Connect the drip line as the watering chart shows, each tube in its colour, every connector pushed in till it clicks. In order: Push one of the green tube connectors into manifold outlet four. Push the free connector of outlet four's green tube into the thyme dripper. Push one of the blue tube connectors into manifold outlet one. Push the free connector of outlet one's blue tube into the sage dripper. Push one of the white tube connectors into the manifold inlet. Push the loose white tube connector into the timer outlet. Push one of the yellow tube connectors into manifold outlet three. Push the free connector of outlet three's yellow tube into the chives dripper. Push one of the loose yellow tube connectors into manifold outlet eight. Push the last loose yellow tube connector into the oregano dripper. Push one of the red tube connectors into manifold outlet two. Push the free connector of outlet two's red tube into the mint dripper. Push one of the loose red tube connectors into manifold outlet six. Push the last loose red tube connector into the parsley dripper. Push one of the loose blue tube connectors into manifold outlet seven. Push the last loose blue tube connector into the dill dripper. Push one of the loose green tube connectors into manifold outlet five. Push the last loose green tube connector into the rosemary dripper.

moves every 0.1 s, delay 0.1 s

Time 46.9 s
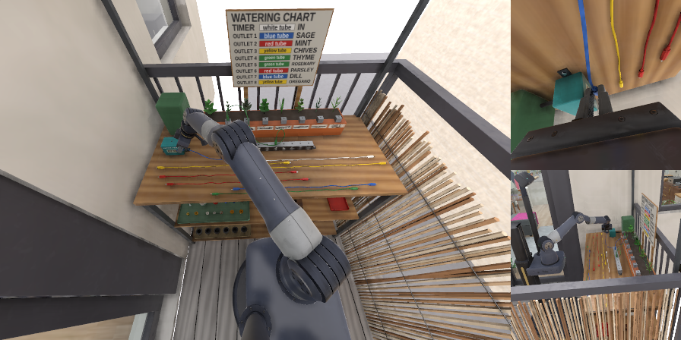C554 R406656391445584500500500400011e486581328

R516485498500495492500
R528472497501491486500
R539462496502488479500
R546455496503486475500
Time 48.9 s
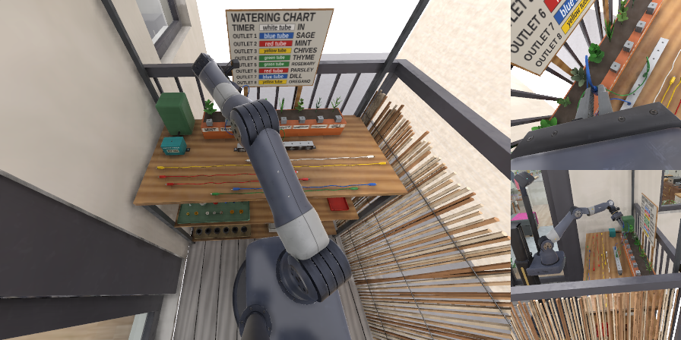C554 R485614431544574551575500434011e500566328

R509549511503496498500
R505533506502497499500
R502520502
hold
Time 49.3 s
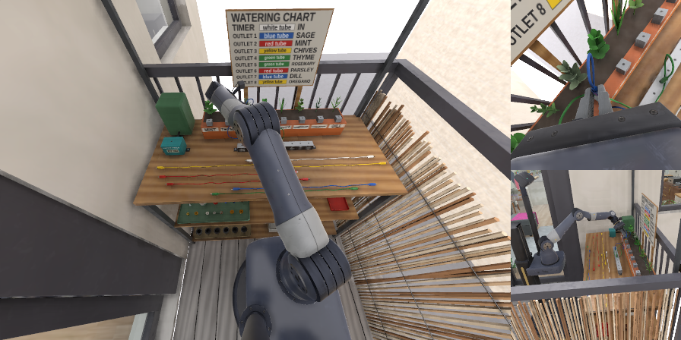C554 R488631435543571556579500439011e501569331

R501503499
hold
hold
hold
R497501495
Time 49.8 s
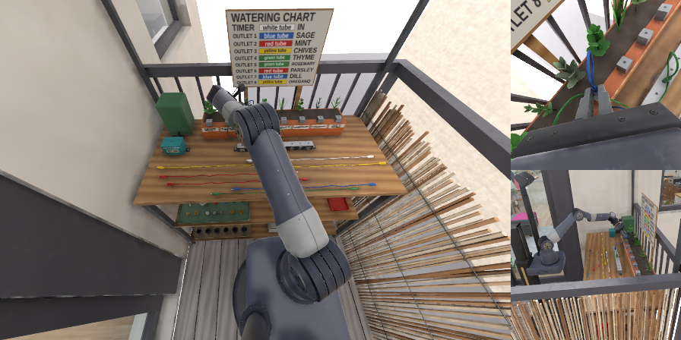C554 R488633436543571556579500439011e501569331

R494503491
R496507492
R501511496
R507509501
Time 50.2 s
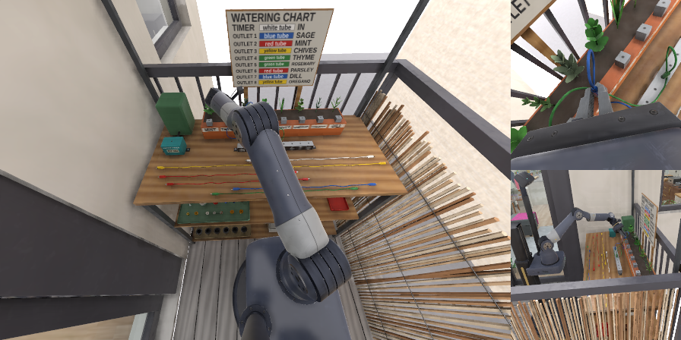C554 R487636433543571556579500439011e500568330

R512504503
R515501504
R512500504
R504500503
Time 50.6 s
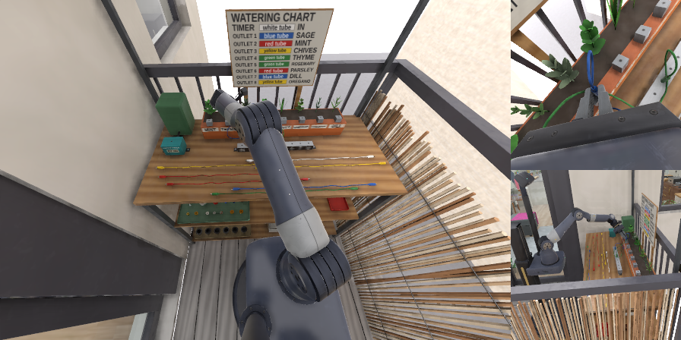C554 R492636435543571556579500439011e502568331

R496500501
R491500500
R491500499
R495500499
